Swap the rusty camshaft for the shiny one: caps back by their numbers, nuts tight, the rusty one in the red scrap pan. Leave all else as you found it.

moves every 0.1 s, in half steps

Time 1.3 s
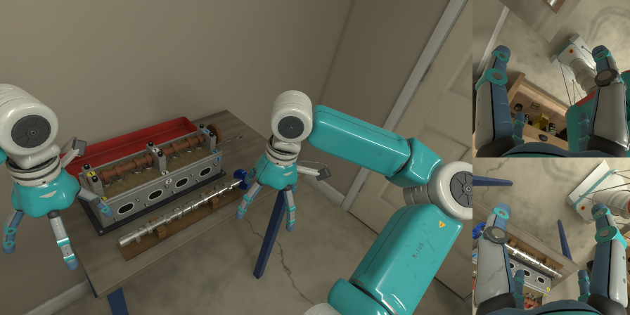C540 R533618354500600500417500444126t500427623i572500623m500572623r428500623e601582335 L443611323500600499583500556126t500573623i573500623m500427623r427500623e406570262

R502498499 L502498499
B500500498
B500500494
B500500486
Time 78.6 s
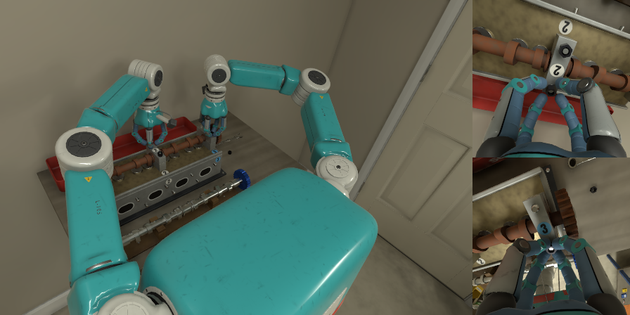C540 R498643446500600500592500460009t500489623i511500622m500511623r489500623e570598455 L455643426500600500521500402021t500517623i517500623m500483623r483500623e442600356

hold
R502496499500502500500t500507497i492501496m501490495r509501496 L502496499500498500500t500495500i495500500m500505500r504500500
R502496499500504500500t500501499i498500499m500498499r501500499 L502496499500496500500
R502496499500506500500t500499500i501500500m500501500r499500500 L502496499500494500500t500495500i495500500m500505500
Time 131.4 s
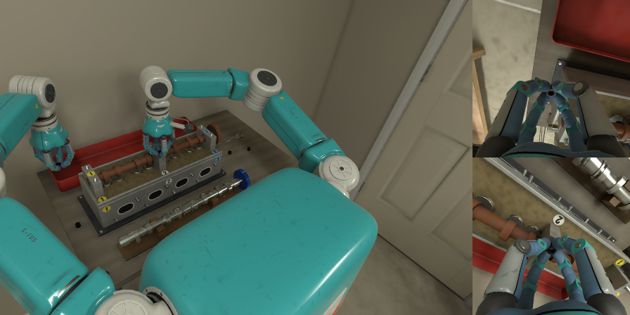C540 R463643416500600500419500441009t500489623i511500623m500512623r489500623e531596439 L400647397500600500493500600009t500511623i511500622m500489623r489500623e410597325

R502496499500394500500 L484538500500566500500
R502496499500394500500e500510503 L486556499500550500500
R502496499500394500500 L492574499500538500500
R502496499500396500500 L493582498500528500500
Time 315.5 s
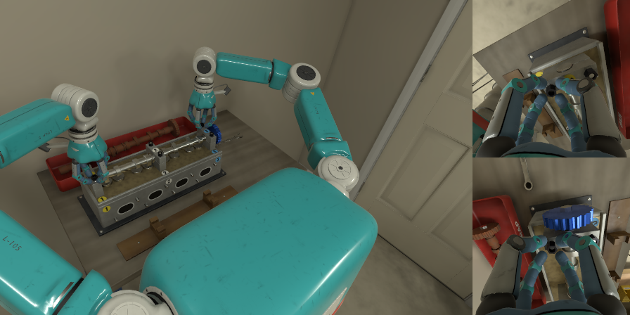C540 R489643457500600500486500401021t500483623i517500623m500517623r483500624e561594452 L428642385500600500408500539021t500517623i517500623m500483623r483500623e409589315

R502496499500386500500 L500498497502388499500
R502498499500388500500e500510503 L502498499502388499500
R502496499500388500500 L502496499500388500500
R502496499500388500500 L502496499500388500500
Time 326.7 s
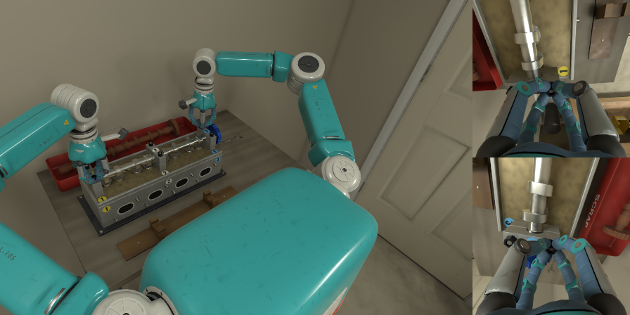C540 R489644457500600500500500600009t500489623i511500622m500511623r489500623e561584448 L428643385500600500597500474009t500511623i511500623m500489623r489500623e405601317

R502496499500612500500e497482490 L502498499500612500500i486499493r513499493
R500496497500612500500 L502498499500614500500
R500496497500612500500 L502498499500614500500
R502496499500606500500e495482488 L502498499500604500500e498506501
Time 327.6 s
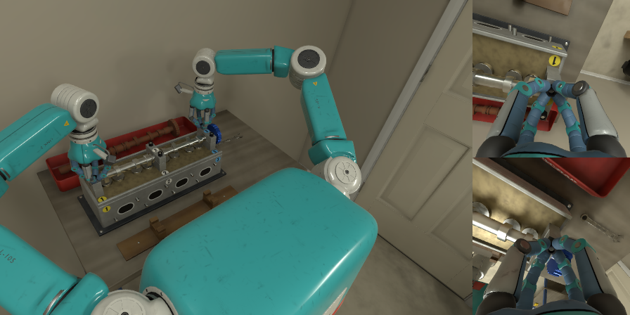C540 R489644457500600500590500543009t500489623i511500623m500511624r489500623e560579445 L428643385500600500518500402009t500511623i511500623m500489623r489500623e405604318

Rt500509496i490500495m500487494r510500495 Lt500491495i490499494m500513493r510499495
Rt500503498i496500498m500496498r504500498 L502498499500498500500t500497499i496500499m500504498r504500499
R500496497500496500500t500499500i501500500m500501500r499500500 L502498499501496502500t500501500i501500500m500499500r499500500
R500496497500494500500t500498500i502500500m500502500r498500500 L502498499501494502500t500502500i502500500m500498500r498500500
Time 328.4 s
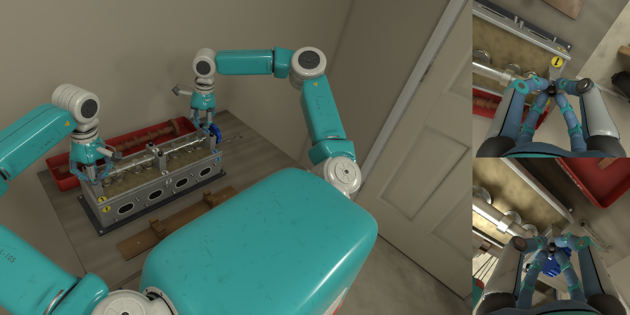C540 R489643457500600500576500565020t500484624i517500623m500517624r484500623e561580445 L428643385500600500542500409019t500517624i516500623m500484623r484500623e405603318

R502498499500404500500i501500500m500501499e502514509 L500496497500406500500
R502496499500392500500 L502498499500394500500
R502496499500390500500 L502496499502392499500
R501498502500390500500e501514507 L502496499503390500500
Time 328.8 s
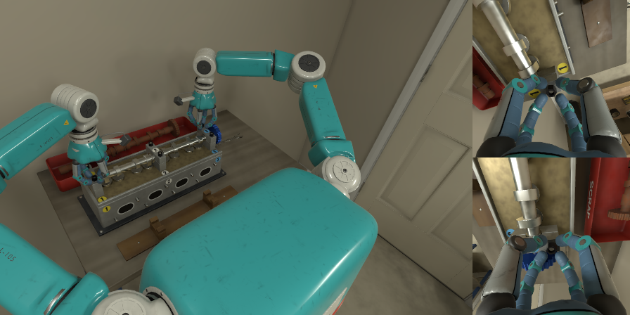C540 R489644457500600500507500600021t500483624i517500623m500517623r483500623e561584448 L428643385500600500594500465021t500518624i517500623m500483623r483500623e405602318

R502498499500390500500 L502496499501392502500e502484493
R500496497502390499500 L502498499500392500500
R502498499502390499500 L502496499500392500500
R502498499500390500500 L502498499500392500500
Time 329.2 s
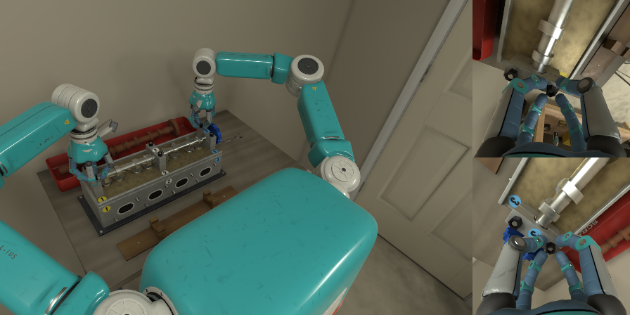C540 R489644457500600500432500574021t500483624i517500623m500517623r483500623e561587449 L428643385500600499590500543021t500518624i517500623m500483623r483500623e406599317

R502498499500390500500e502512506 L502498499502390499500
R502496499500390500500 L502496499502390499500
R502496499500390500500 L500496497500392500500e505482496
R502498499500388500500 L502498499500392500500
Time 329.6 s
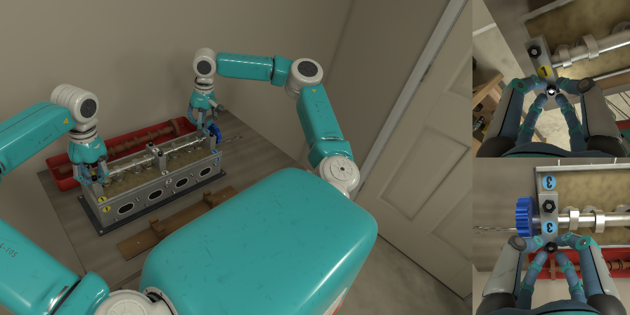C540 R489643457500600500400500501021t500483624i517500623m500517623r483500623e562590451 L428643385500600500531500595021t500518624i517500623m500483623r483500623e406596316

R502498499500388500500e498510504 L502496499501392502500
R502496499502390499500 L502496499500392500500
R500496497500390500500 L502496499500392500500
R502498499500390500500 L502498499500392500500e507480496
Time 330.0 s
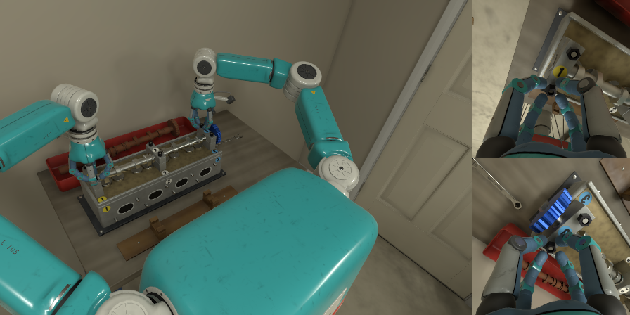C540 R489643457500600500431500427021t500483624i517500623m500517623r483500623e562593452 L428643385500600500454500589021t500518624i517500623m500483623r483500623e407593316

R502498499500390500500e500508503 L502498499500390500500
R502496499500390500500 L502496499501390502500
R502496499500390500500 L502496499501392502500
R502498499502388499500 L502498499500392500500
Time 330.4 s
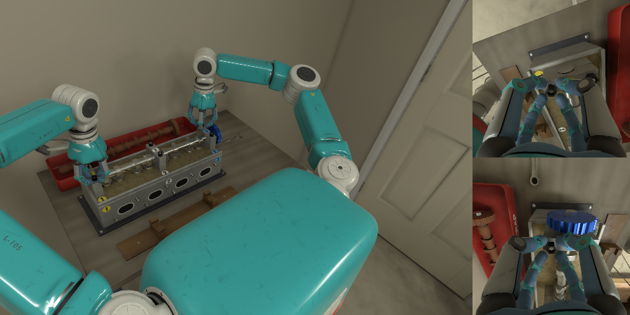C540 R489644457500600500506500400021t500483624i517500623m500517623r483500623e562596453 L428643385500600500404500528021t500518624i517500623m500483623r483500623e409588315

R502498499500388500500e497508503 L502496499502392499500
R502498499500390500500 L500496497502392499500
R502496499500390500500 L500496497500392500500
R502498499500390500500e500510503 L502498499500390500500
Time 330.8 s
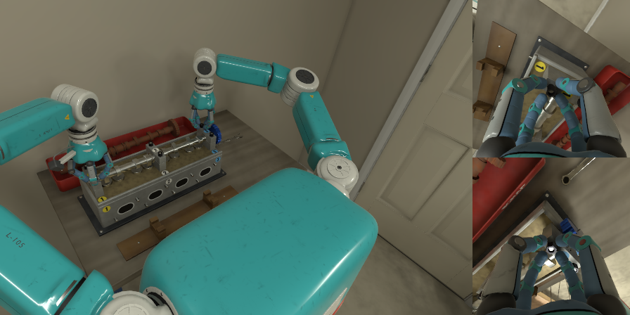C540 R489643457500600500577500437021t500483624i517500623m500517623r483500623e561598453 L428643385500600500414500450021t500518624i517500623m500483623r483500623e410585315

R502496499500398500500 L502498499500398500500
R503496497500436500500 L502496499500436500500
R502498499500476500500
hold
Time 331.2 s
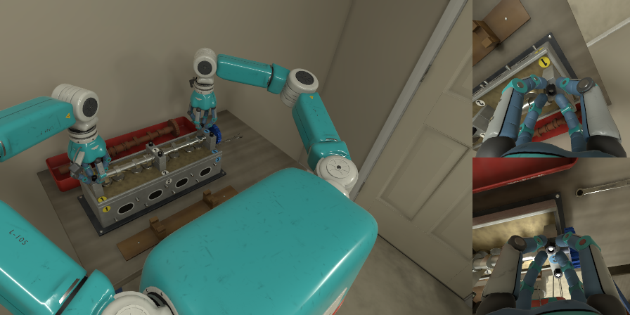C540 R489644457500600500596500471021t500483624i517500623m500517623r483500623e561599454 L428643385500600500439500421021t500518624i517500623m500483623r483500623e412583315

hold
Rt500505499i496500500m500496500r504500500 Lt500495500i496500500m500505500r505500500
R502496499501504502500t500506499i495500500r505500500 L502498499501504502500t500494500i495500500
R502496499501506502500t500506500m500496500r505500500 L502498499501506502500t500494500i495500500m500506500r506500500
R502496499500510500500t500505500i495500500m500495500r505500500 L502498499500510500500t500494500i495500500m500506500r506500500
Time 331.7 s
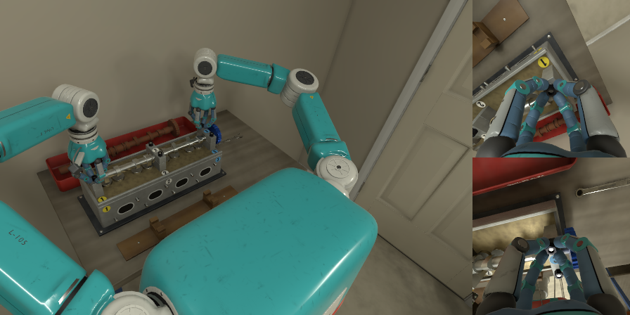C540 R489644457500600500595501469013t500488623i514500623m500514623r486500624e561599454 L428643385499600500437500422013t500513624i513500623m500487624r487500624e411583315

R502496499500524500500t500501500i495500500m500495500r501500500 L502498499500524500500t500499500i495500500m500501500r506500500
R502498499500544500500t500499499i499500500m500495500 L502498499500544500500t500497498i498500499m500503498r502500499
R502498499500574500500t500505498i494500497m500495497r507500497e500490497 L502498499500574500500t500493496i492500496m500509495r507500496
R500498497500598500500t500509496i490500494m500491494r512500494 L502498499500598500500t500489494i487500492m500515492r513500492
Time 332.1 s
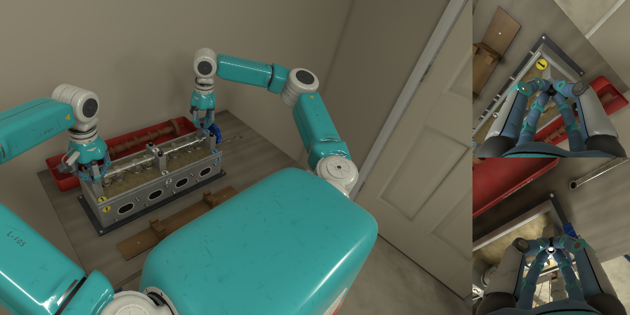C540 R489644457500600500579500439011t500488623i512500624m500512624r487500624e561598453 L428643385500600500415500447011t500512624i512500624m500488624r488500624e410585315

R500496497500610500500t500510496i490500494m500490494r512500494 L502498499500610500500t500489494i486500492r514500492
R502496499501612502500m500490494e502486496 L502498499498612501500e494514502
R500496497501614502500 L502496499500612500500
R500496497500614500500 L502496499500614500500m500514492r514500492
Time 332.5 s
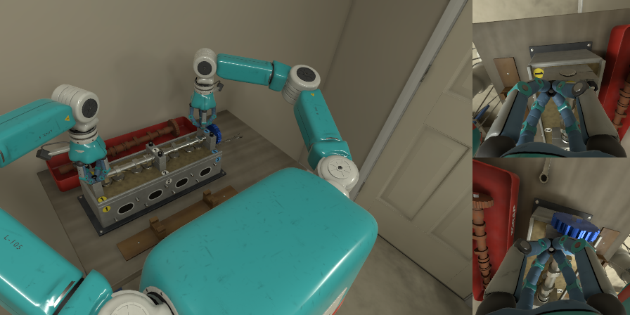C540 R489644457500600501509501400009t500489624i511500623m500512623r489500623e562596453 L428643385500600500403500526009t500511623i511500623m500489623r489500623e409588315

R500496497498612501500e499488496 L502498499500614500500i486500492
R500496497501612502500 L502496499500612500500t500489495m500515492
R500496497500612500500t500510495i488500494m500488494r512500494 L502496499500612500500
R499496498500612500500e498486494 L502498499501612502500t500489494i485500491r515500491
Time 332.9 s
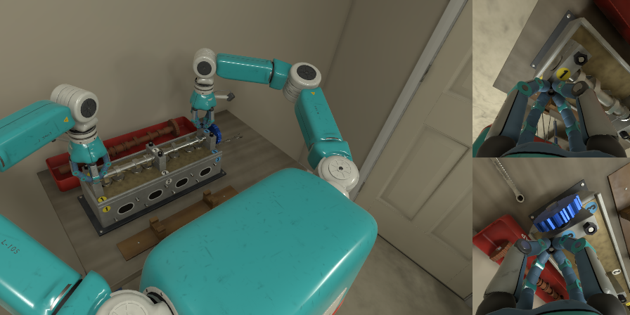C540 R489644457501600500433501426009t500489624i511500623m500512623r489500623e562594452 L428643385501600500455501589009t500511624i511500623m500489623r489500623e407593316

R500496497500612500500t500511494i487499493m500487493r513499493 L502498499501614502500
R500496497501614502500i486499492m500486492r514499492 L502498499498614501500e497510503
R499496498501614502500r514499492 L502498499498612501500
R499496498498612501500i486499492r514499492e499484493 L502496499500612500500
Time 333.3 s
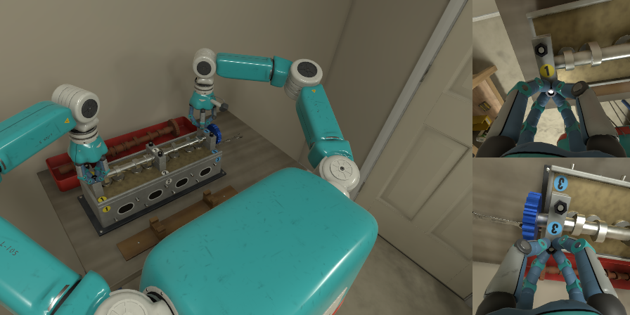C540 R489644457501600500400501501009t500489624i511500623m500511623r489500623e562591451 L428643385500600500536500593009t500511623i511500623m500489623r489500623e406595316

R499496498498612501500i487499492r514499492 L502498499500612500500
R500496500501612502500 L502498499500612500500
R500496500501612502500 L502496499500612500500
R500496500500614500500e499484493 L502496499498614501500
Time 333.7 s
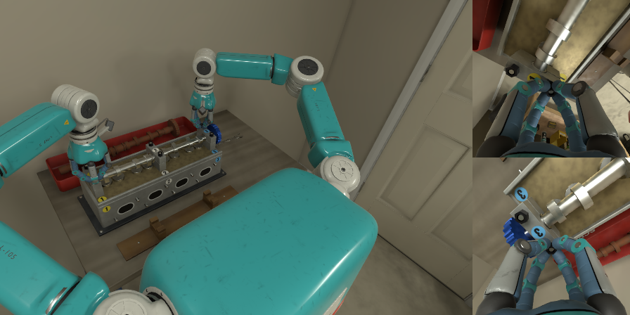C540 R489644457500600500433500574009t500489623i511500622m500511623r489500623e562588450 L428643385500600500593500536009t500511623i511500623m500489623r489500623e405599317

R500496500500614500500 L502498499498614501500
R500496500501612502500 L502498499500612500500
R500496500501612502500e499482490 L502498499499612498500
R500496500501612502500i487499493r514499492 L502498499500612500500e498508501
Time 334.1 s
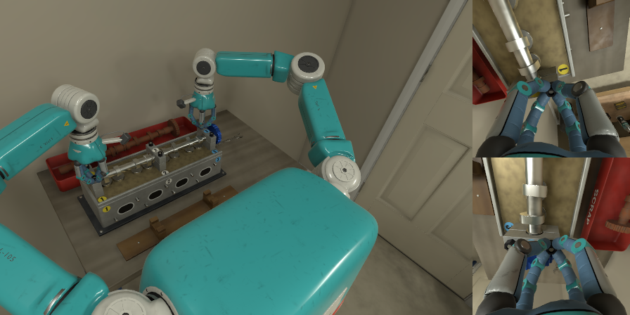C540 R489644457500600499510501599009t500490623i511500622m500511623r489500623e561584448 L428643385500600500589500455009t500511623i511500623m500489623r489500623e405602318

R502496499500614500500 L502496499500614500500
R502496499500614500500 L502498499498614501500
R502496499500612500500e498482489 L502498499498612501500
R502496499501604502500 L502496499500604500500
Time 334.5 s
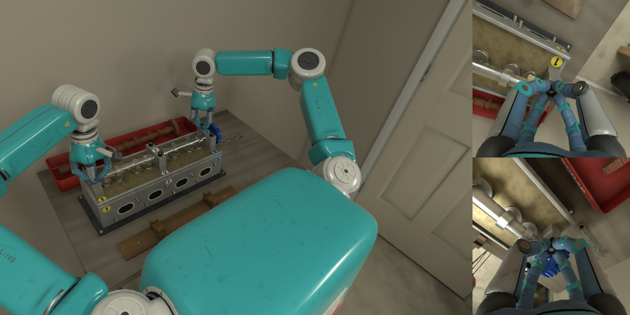C540 R489644457500600499581500559009t500490623i511500623m500511623r489500623e561581446 L428643385500600500526500404009t500511623i511500623m500489623r489500623e405604318

R500496497501566502500t500511494i487499493r514499493 L502498499500566500500
R502496499500526500500i487499493r513499493 L502498499500526500500
Ri487499493r513499493
Ri488499494m500487493r512499494
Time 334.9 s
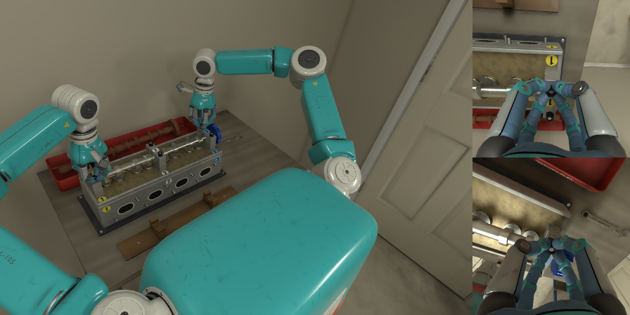C540 R489644457500600499595501532009t500490623i511500623m500512623r489500623e561579445 L428643385500600500497500400009t500511623i511500623m500489623r489500623e404605318

Rt500508495i490499495m500489494r510499495 L502496499500498500500t500492496i489500494m500512494r512500494
R502496499502498499500t500503498i497500498m500496498r503500498 L502496499500496500500t500497499i496500498m500504498r504500498
R502494499502496499500t500499500i501500500m500501500r499500500 L502498499500496500500t500501500i501500500m500499500r499500500
R500494497500494500500t500498500i502500500m500502500r498500500 L502498499500496500500t500502500i502500500m500498500r498500500
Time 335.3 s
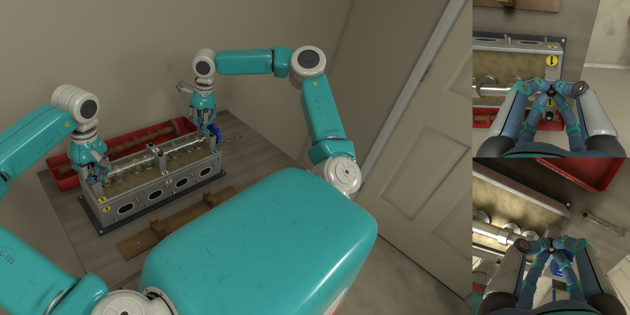C540 R489644457500600500594500534011t500488623i512500623m500513623r488500623e560579445 L428643385500600500499500400011t500512624i512500623m500488624r488500623e405605318

R500494497500490500500t500497500i503500500m500503500r497500500 L502498499500492500500t500503500i503500500m500497500r497500500
R502496499500476500500t500496500i504500500m500504500r496500500 L502498499500476500500t500504500i504500500m500496500r496500500
R502498499500458500500t500495500i504500500m500504500r496500500 L502498499500454500500t500505500i504500500m500495500r496500500
R503498500500430500500t500497500i502500500m500503500e502508506 L502498499500424500500m500497500
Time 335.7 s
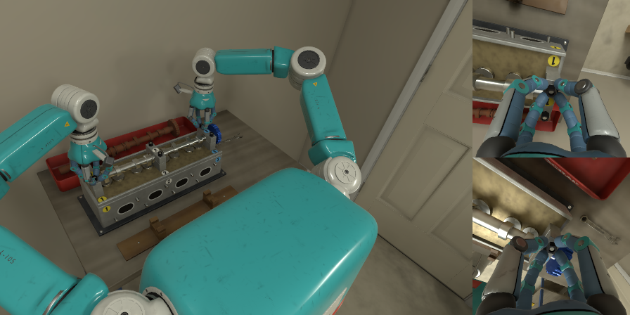C540 R489643457500600500586500550019t500484623i516500623m500516623r484500623e560580445 L428643385500600500517500401018t500516623i516500623m500485623r485500623e405605318

R502498499500404500500i501500500m500501500 L502496499501402502500t500504499m500497500
R502498499500392500500 L500496497501390502500t500500499
R502498499500392500500e502516509 L500498497500388500500t500499500m500499500e502484493
R502496499500392500500 L502498499502388499500
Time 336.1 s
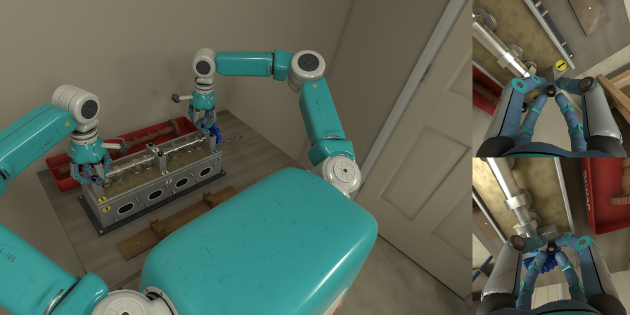C540 R489644457500600500529500596021t500483623i517500623m500518623r483500623e561583447 L428643385500600499581500441022t500518623i517500623m500482623r483500623e405602318

R502496499500390500500 L502496499503386500500
R502498499500390500500e504514507 L502496499500386500500
R502498499500390500500 L503496500500388500500
R502496499500390500500 L502496499500388500500
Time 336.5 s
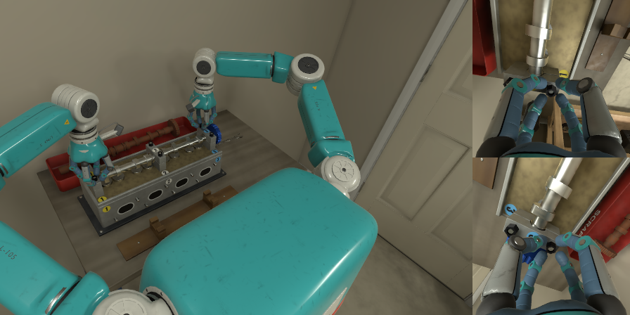C540 R489643457500600500450500587021t500483623i517500623m500518623r483500623e561587449 L428643385500600500598500521022t500517623i517500623m500482623r482500624e405599317

R502498499500390500500e500512506 L500498497500388500500
R500496500500390500500 L502498499503388500500
R502496499500390500500 L502496499503386500500e505480496
R502498499500392500500 L502496499500386500500
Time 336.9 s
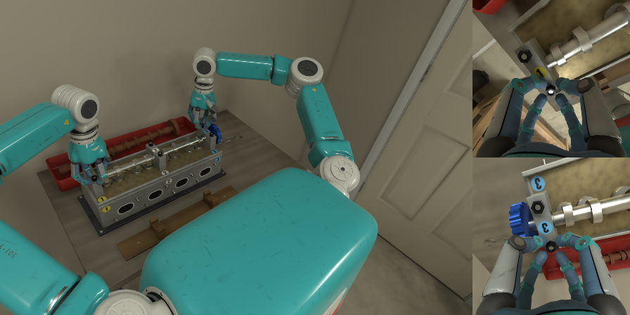C540 R489643457500600500403500523021t500483623i517500623m500518623r483500623e562590450 L428643385500600500550500587022t500517623i517500623m500482623r482500624e406596316

R502498499500392500500 L502496499500388500500
R502498499502390499500e498512504 L502498499500388500500
R500496497500390500500 L500498497500388500500
R500496497500390500500 L502496499500388500500
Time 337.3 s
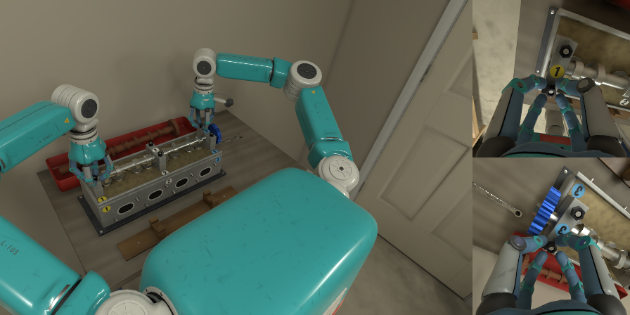C540 R489643457500600500416500445021t500483623i517500623m500518623r483500623e562593451 L428643385500600500469500595021t500517623i517500623m500482623r483500624e407593316

R502498499500390500500e500510503 L502496499500388500500e506478495
R502498499500390500500 L502496499501388502500
R502496499500390500500 L502498499501386502500
R502496499500390500500e500510503 L502498499502386499500
